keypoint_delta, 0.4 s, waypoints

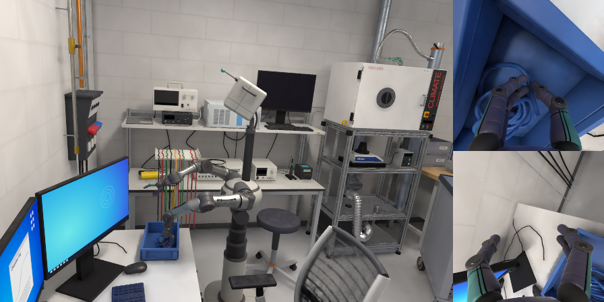R -395 726 1687, -83 56 9, 52 69 51, 70, tips 0 -41 96, 8 40 97, -8 40 97. L -263 959 1502, -10 99 -2, -83 -10 -56, 2, tips 0 8 98, 8 -7 99, -8 -4 98. Camera 1756, 2 26 97, 100 -8 0

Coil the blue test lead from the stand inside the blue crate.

R500500500498497498503503502t500500500i500500500m500500500 L503499500500500509497500494t500477486i500518490m500516491
